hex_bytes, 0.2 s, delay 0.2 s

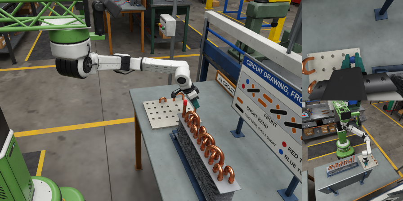R 268 751 1108, 44 89 13, 28 0 -96, 17. Base. Camera 856, 1 55 84, 100 -2 0

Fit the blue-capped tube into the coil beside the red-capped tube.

87B8CC5FC800800800FFF800800800
